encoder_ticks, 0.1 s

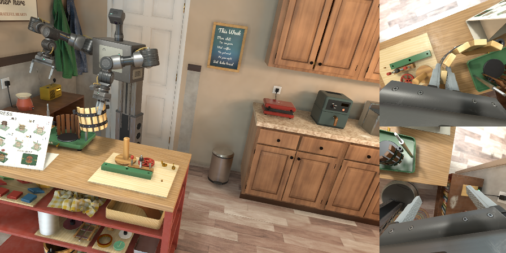R joints 119 53 -107 139 -84 -3 -46, 447 -339 387, 33 -7 -94, 61 -75 27, 110. L joints 107 41 -113 110 -69 -11 -38, 571 300 316, 34 3 -94, -24 -96 -12, 12. Torso joints 927. Base. Camera 1696 1368 908, -85 -37 -38, -44 89 13
3401,2650,834,3628,1093,2008,1521,110,3264,2514,766,3296,1260,1925,1614,12,927,0,0,2048

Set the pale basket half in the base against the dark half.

3401,2650,835,3629,1093,2008,1522,110,3256,2423,784,3274,1281,1939,1578,0,927,0,0,2048
